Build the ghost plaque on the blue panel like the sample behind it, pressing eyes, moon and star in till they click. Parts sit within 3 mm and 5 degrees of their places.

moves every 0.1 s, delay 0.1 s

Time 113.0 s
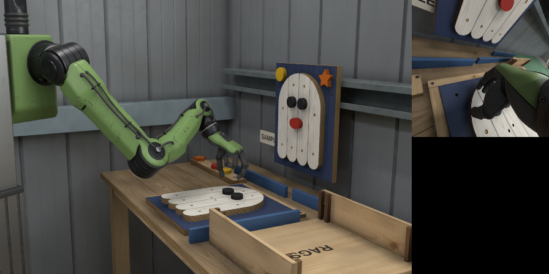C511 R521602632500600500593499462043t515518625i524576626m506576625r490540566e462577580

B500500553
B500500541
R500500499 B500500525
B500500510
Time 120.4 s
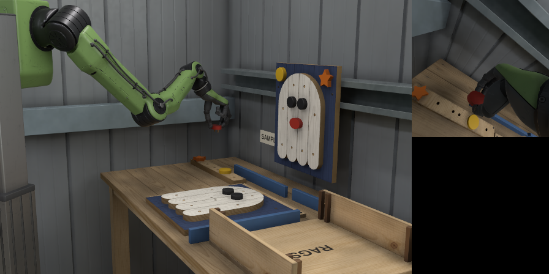C511 R512572700501600500591500542028t514524624i525566626m506568625r490543556e458550626

R500479500e500479500
R500481500e500480499
R500484500t504520495i497487496e499481499
R499490500e499486499
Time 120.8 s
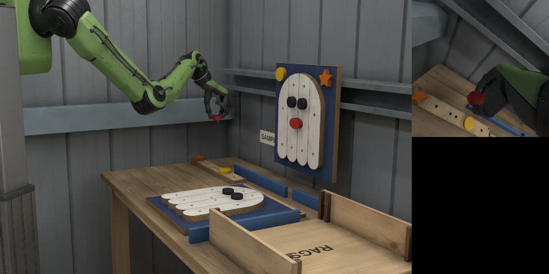C511 R512563700501600500591500542028t514524624i525566626m506568625r490543556e458540626

hold
hold
hold
hold
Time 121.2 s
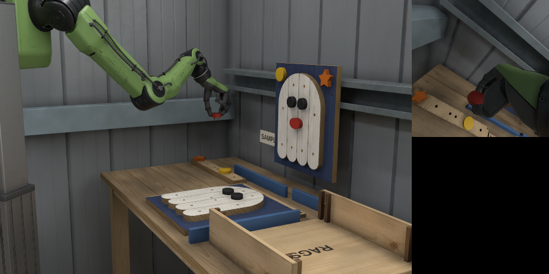C511 R512562700500600500591500542028t515524624i523566626m506567625r490543556e458537626

hold
B500500499
R500499500 B500500488
B500500473
R501499498 B500500463
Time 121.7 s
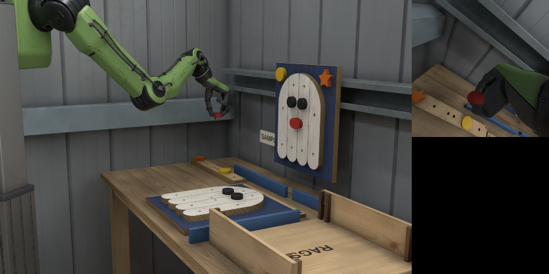C511 R514562697500600500592500540028t515524624i523566626m506567625r490543556e458537625

B500500466
R500500499 B500500481
R499500502
Rt502520495
